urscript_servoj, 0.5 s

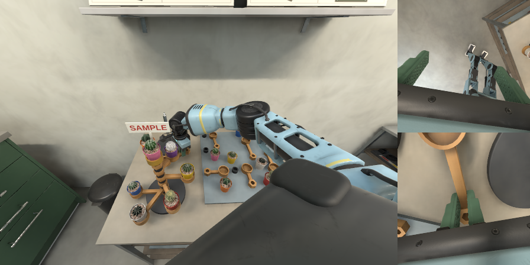R joints 102 26 -105 62 -88 71 -56, 604 -224 43, 0 0 -100, 100 3 0, 13. L joints 25 125 14 115 130 -91 43, 335 397 420, 0 0 -100, 26 -97 0, 110. Torso joints 463. Base. Head -32 40. Camera 151 -44 590, 65 -41 -64, -53 -85 0
servoj([1.7737, 0.4579, -1.8256, 1.0819, -1.5280, 1.2338, -0.9703]) # right
rq_move(225) # right
servoj([0.4415, 2.1848, 0.2425, 2.0044, 2.2709, -1.5950, 0.7504]) # left
rq_move(0) # left
set_torso([0.463])
set_base([0.000, 0.000, 0.0000])
set_head([-0.5592, 0.6976])

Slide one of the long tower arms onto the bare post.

servoj([1.7552, 0.4432, -1.8234, 1.0601, -1.5308, 1.2161, -0.9444]) # right
rq_move(253) # right
set_base([0.000, 0.000, -0.0001])
